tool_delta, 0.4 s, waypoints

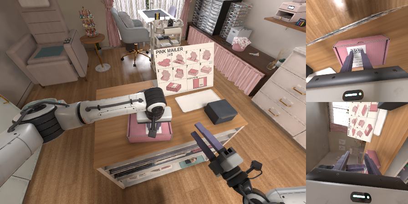R 181 455 251, -44 2 90, 1 100 -2, 60. L 2 520 305, -1 98 21, -100 0 -7, 29. Base. Head -3 48. Camera 1302, 0 74 67, 100 0 0

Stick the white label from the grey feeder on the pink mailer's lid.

R500500500500500500500 L503500509500500500500 B500500500
